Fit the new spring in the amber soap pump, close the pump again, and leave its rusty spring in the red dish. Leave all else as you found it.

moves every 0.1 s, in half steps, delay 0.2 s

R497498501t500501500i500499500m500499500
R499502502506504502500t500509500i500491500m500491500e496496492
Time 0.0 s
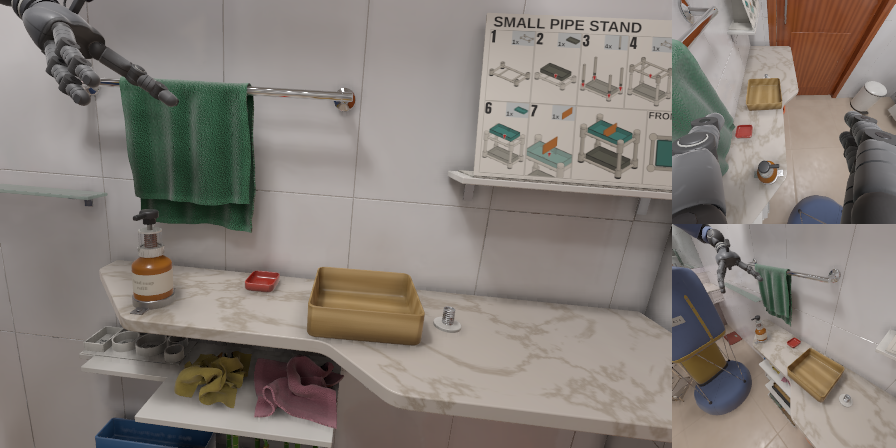C514 R417492402578561485480500402152t500408677i515590678m485590678e365384323

R499506502515508506500t500512500i500488500m500488500e489492480
R501514503528514512500t500511499i500489499m500489499e516494465
R504522505542522519500t500508499i500490499m500490499e565502450
R509530504550528522500t500507500i500489500m500489500
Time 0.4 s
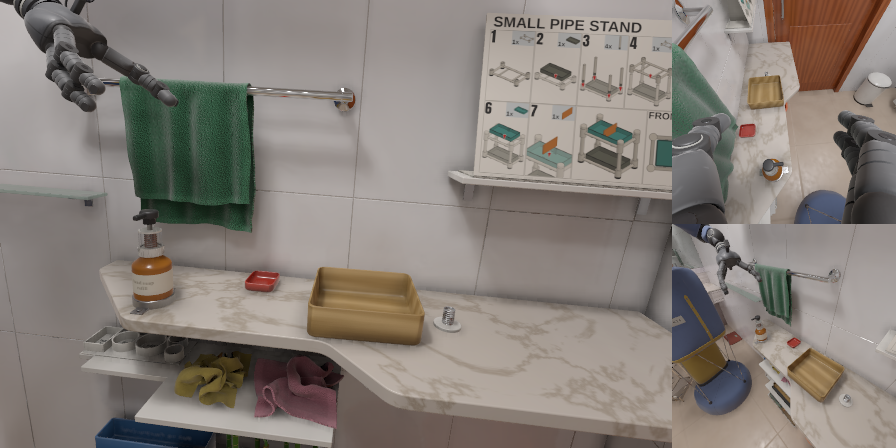C514 R417493402576564486476507403139t500418677i515580679m485580679e363383321

R509532504551532525500t500506500i500488500m500488500
R505530503550536527500t500506500i500488500m500488500
R502528504550538529500t500507500i500488500m500488500
R498528503547540530500t500508500i500488500m500488500e606538434
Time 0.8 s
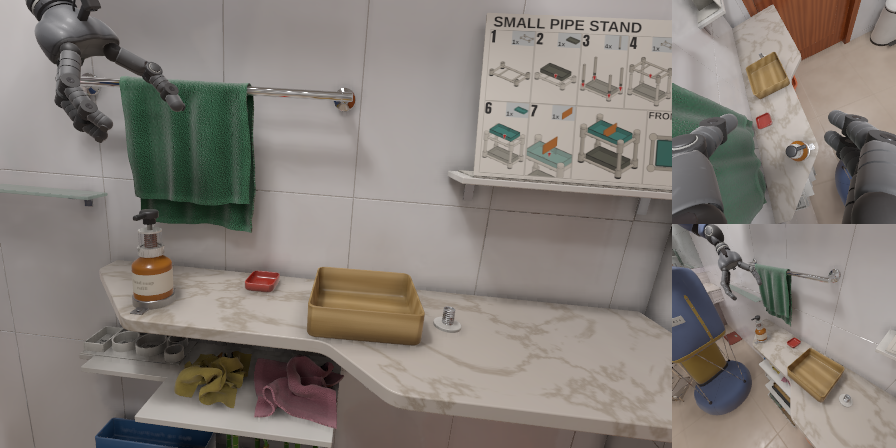C514 R419500404562578497452534419117t500427677i515566678m485566678e380385311

R495528504546542529500t500508500i500488500m500488500
R489528502546546529500t500509500i500488500m500488500
R484528499545548530500t500509500i500488500m500488500
R478526497545548530500t500510500i500488500m500488500
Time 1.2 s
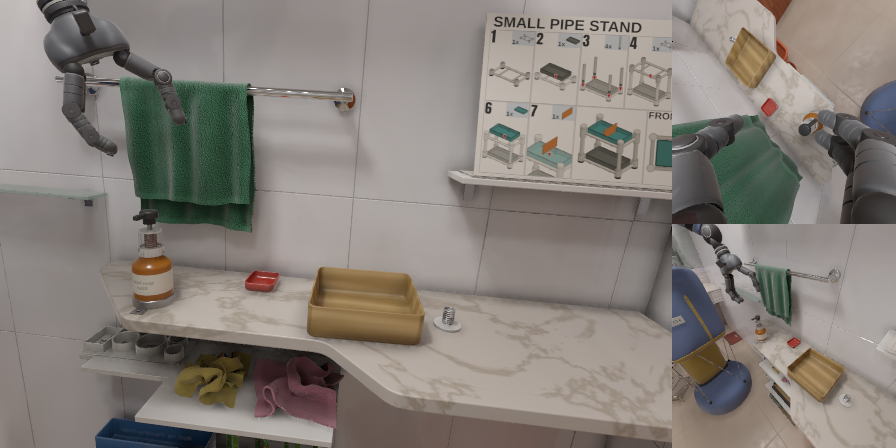C514 R418506404545589510424544453093t500436677i515552678m485552678e402392298

R472524495543550529500t500510500i500489500m500489500e573550439
R467522495539550532500t500510500i500495500m500495500e566550443
R467522495536548532500t500512500i500496500m500496500e564554445
R476520496530540528500t500512500e556550453
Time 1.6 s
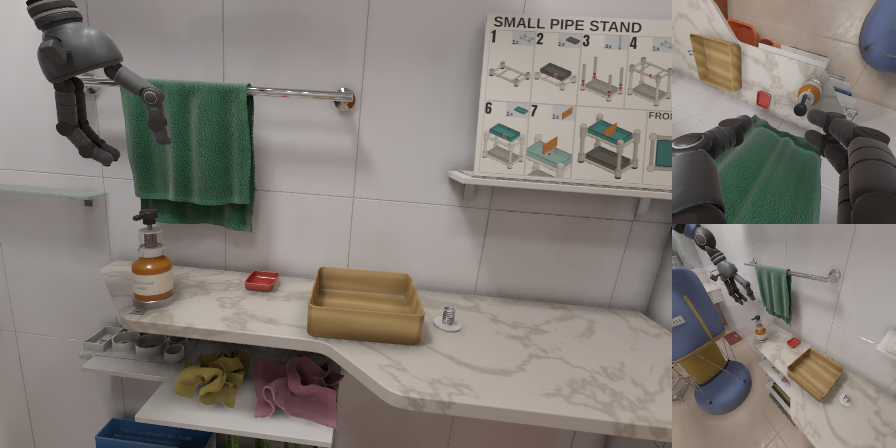C514 R413512404532591525406533498068t500448677i515538678m485538678e420403285

R484514499521528522500t500501500e542540463
R489506502511516515500t500508498i500491498m500491498
Rt500504500i500499500m500499500
Rt500510498i500494499m500494499
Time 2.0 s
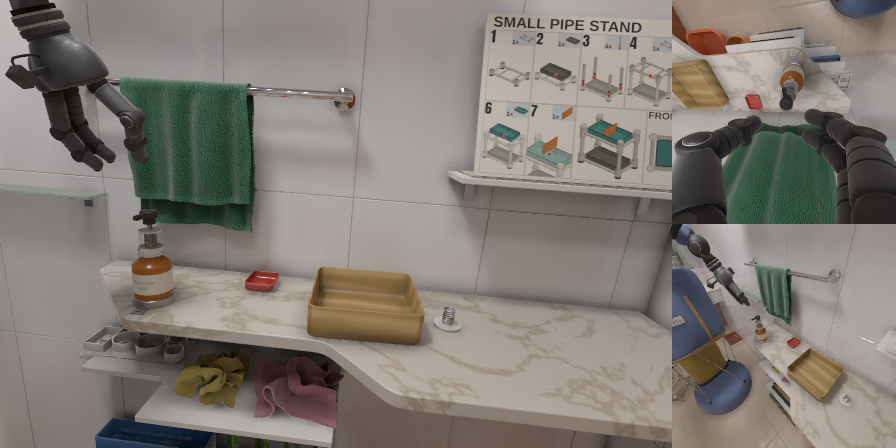C514 R409516403523591535405513528056t500458677i515536678m485536678e430412276

R499498502500500500500t500501501i500504501m500504501
hold
hold
hold
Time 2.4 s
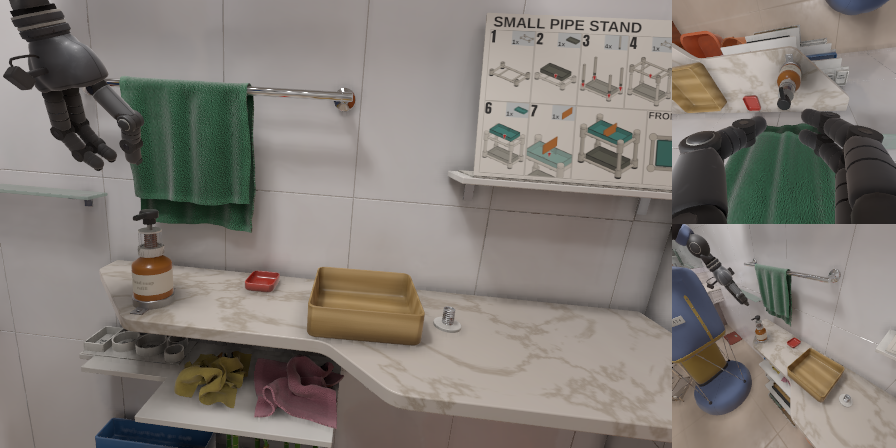C514 R408516403522591536405511530046t500465676i515533678m485533678e432413275

hold
R496498502
R495496504
hold
R496498502
hold
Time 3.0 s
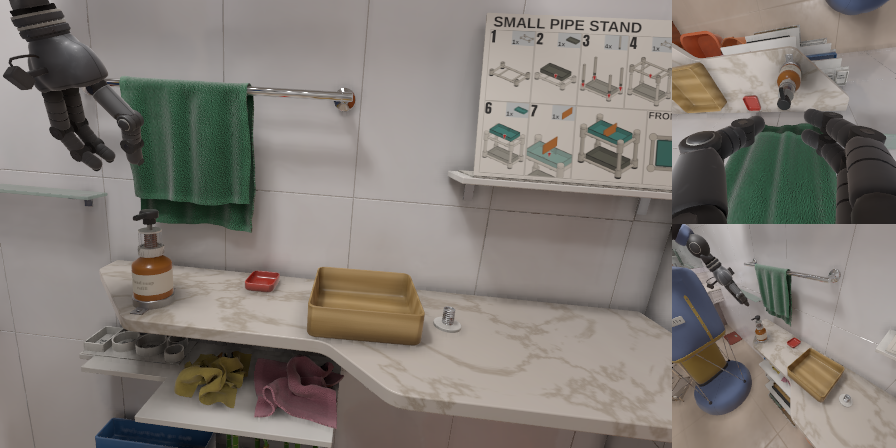C514 R408516403522591536405511530050t500463677i515535678m485535678e432413275

hold
R503508509496500502500t500501500
R508518517492498504500t500507498i500495499m500495499
R513526523484498509500t500503500i500497500m500497500
R516530526478498511500t500508498i500494499m500494499
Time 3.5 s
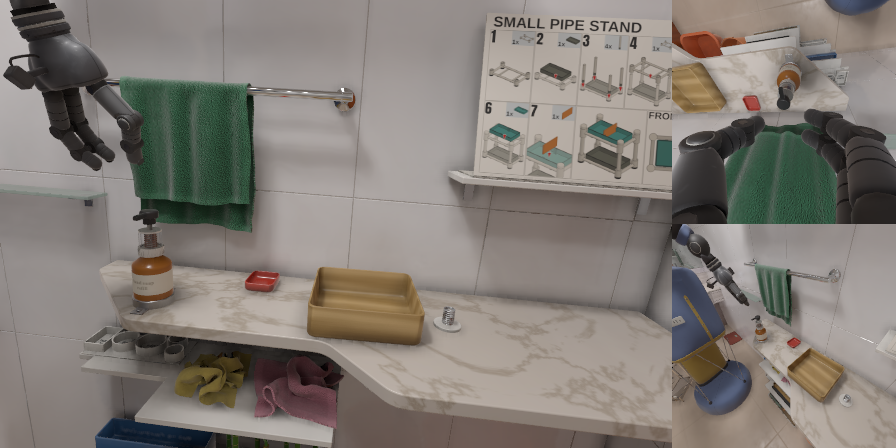C514 R409517404521591535405511530050t500463677i515535678m485535678e432414276

R515532527474498514500t500499500i500500501m500500501
R515532527474498514500t500498500i500501500m500501500
R515532525473496515500
R513536523475496515500t500498501e501512573
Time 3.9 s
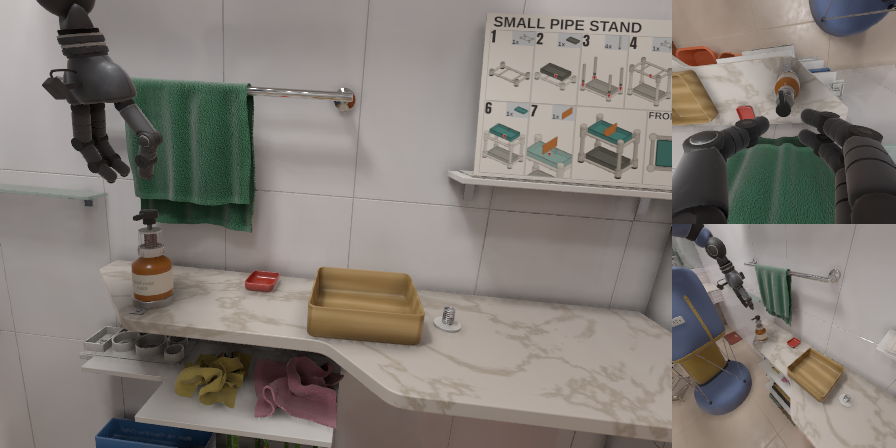C514 R412523408513597521404507527039t500469675i515531678m485531678e435416288

R511538520479498513500
R507538515484500509500
R502538508
R499538504
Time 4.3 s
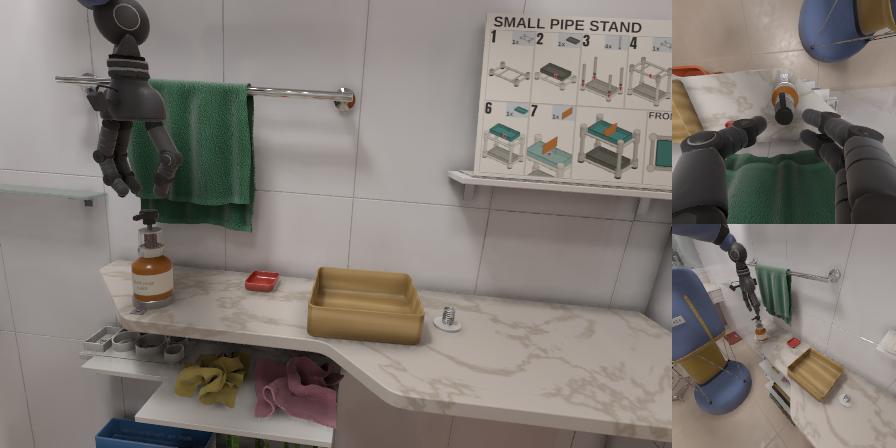C514 R415531412502600504403501524045t500466676i515533678m485533678e435419303

R497534501
R497526501
R497512501
hold
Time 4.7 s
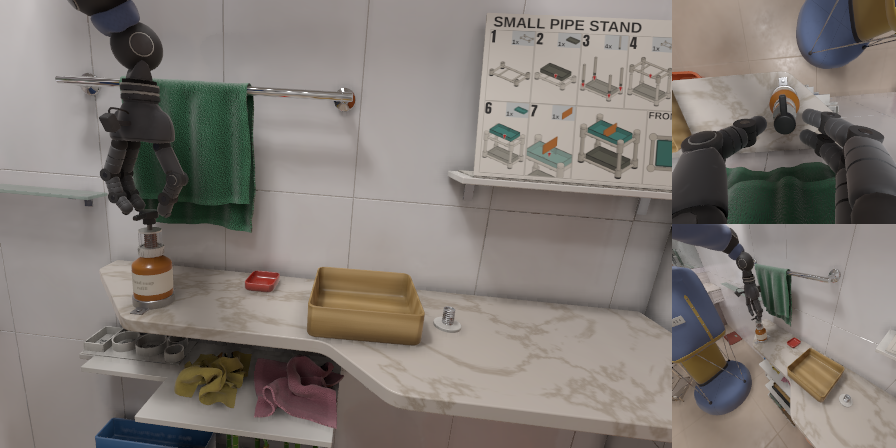C514 R415540413500600500403500524045t500466677i515533678m485533678e438423309

R497498501
hold
hold
R499500504498498499500t500508500i500492500m500492500
R501502506t500512500i500489500m500489500
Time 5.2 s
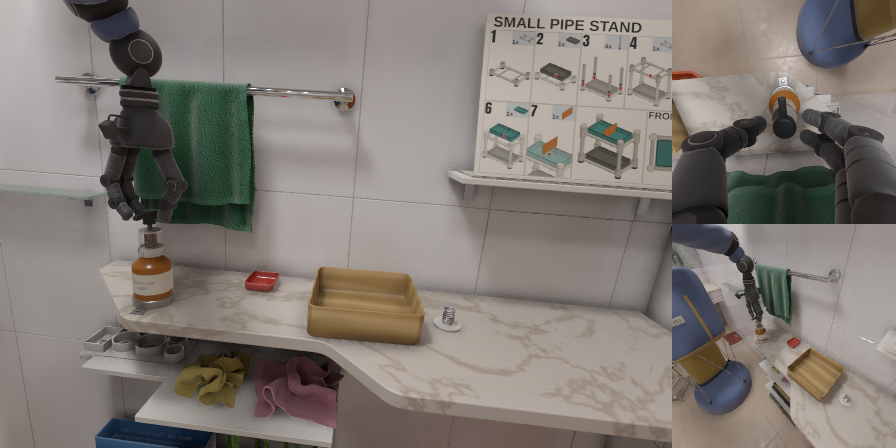C514 R415541413500600500403500524045t500466677i515533678m485533678e439424309

R499502504t500512500i500489500m500489500
Rt500504500i500497500m500497500
Rt500507497i500495498m500495498
Rt500519492i500487495m500486495
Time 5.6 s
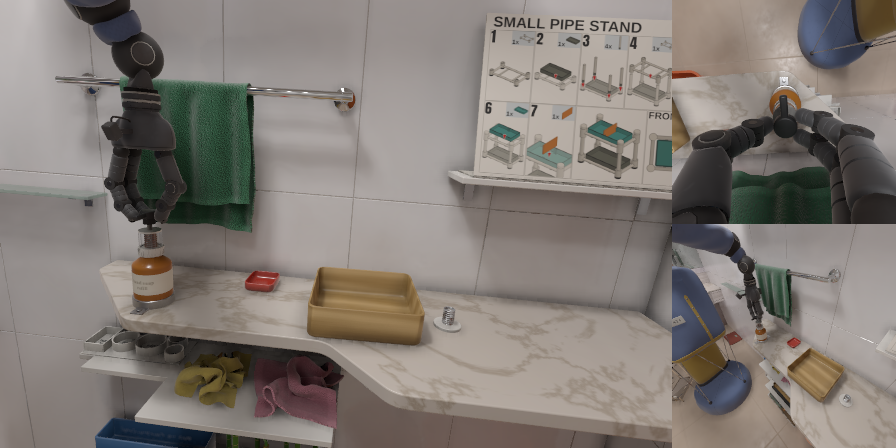C514 R416542414500600500403500523024t500476677i515523678m485523678e439424310

Rt500530485i500478491m500477491
Rt500530485i500478491m500477491
Rt500530485i500478491m500477491
Ri500478491
hold
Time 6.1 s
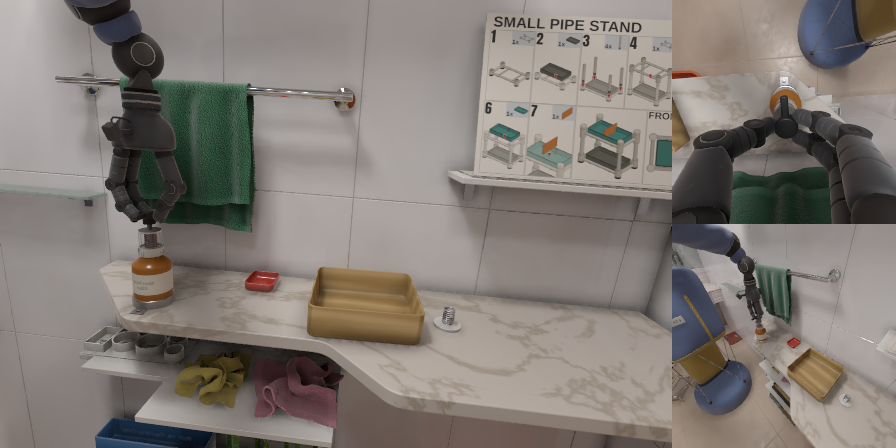C514 R416542414500600500403500523019t500479675i515520677m485521677e439425310

R496496502
R496490502
R496484502
R496478502
R496474502
R496470502
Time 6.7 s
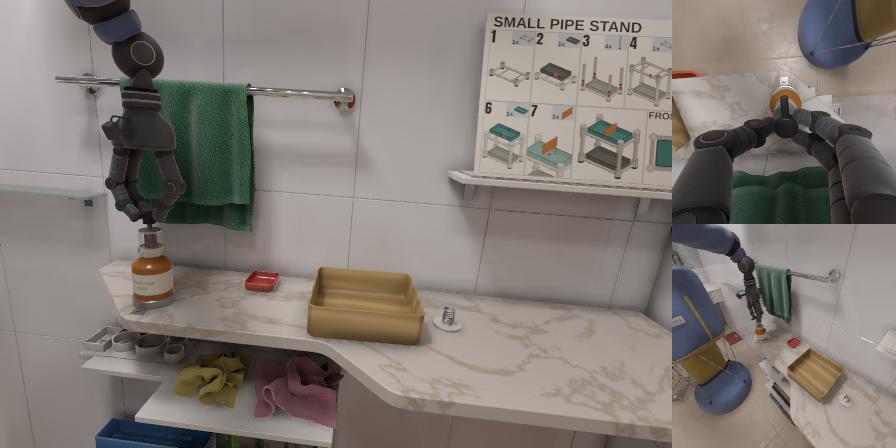C514 R416542414500600500403501523019t500479675i515520677m485521677e438424310

R497476501e490488493
R499476502e490488493
R499474502e490490493
R499480502e495494497
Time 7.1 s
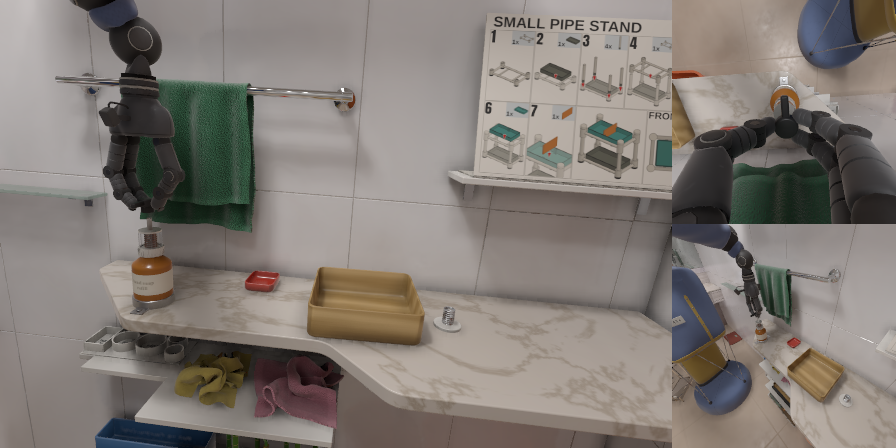C514 R415537414501600500403501523019t500480675i515520677m485521677e436422309

Re498498499
hold
Rt500529486i500477491m500476490
R499498502
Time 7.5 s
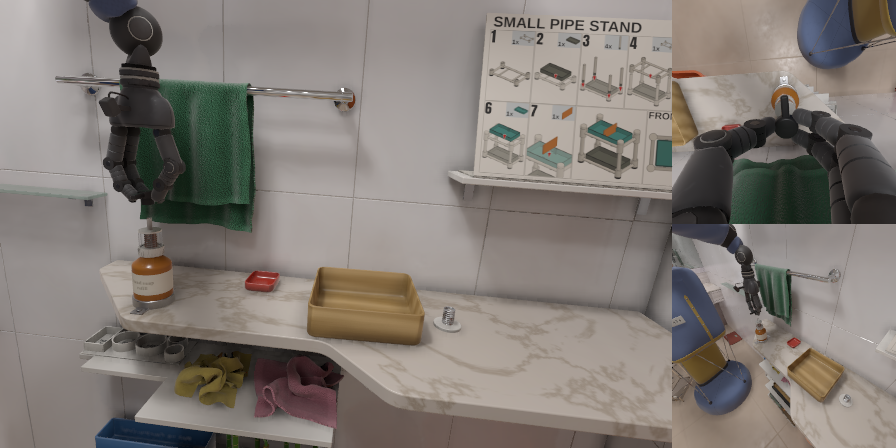C514 R416533414500600500403500523019t500480675i515520677m485521677e435420308

R508496498
R522498496
R544516492
R563540490
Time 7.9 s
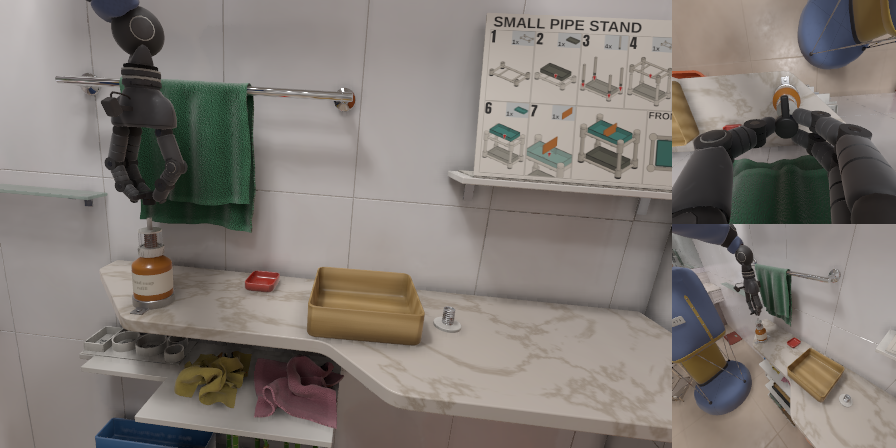C514 R417533413500600500403500523019t500479675i515520677m485521677e435420307

R574560488e536536490
R575570486e536540493
R571574488e537544496
R567578487e538550497
